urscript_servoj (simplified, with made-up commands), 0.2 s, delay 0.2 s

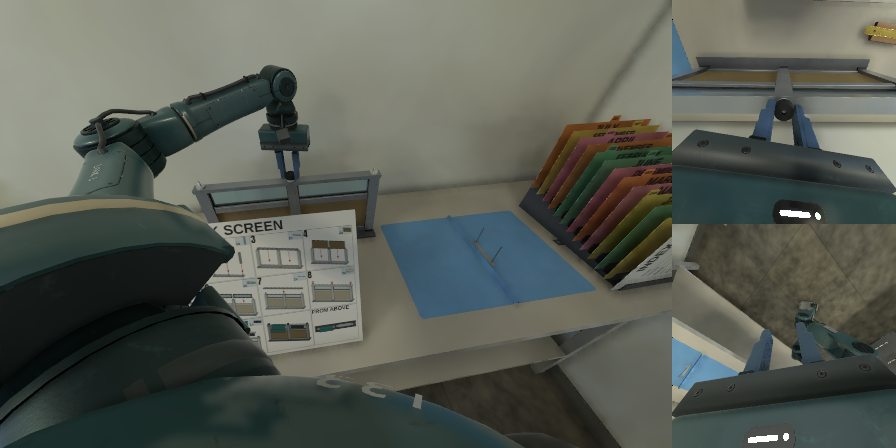R joints 103 95 -82 133 -76 106 114, 276 -371 290, 0 0 -100, -96 -28 0, 34. L joints 82 76 -72 83 86 -99 -136, 439 516 240, 0 1 -100, -62 79 1, 24. Torso joints 414. Base. Head 41 42. Camera 92 55 568, 56 49 -67, 66 -76 0
right: servoj([1.8022, 1.6518, -1.4316, 2.3161, -1.3295, 1.8571, 1.9862])
right: rq_move(176)
left: servoj([1.4267, 1.3281, -1.2632, 1.4429, 1.5073, -1.7347, -2.3743])
left: rq_move(198)
set_torso([0.414])
set_base([0.000, 0.000, 0.0000])
set_head([0.7146, 0.7328])

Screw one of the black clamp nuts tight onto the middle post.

right: servoj([1.8025, 1.6522, -1.4316, 2.3158, -1.3295, 1.8570, 1.9854])
left: servoj([1.4123, 1.3247, -1.2451, 1.4491, 1.4981, -1.7430, -2.8867])
left: rq_move(213)
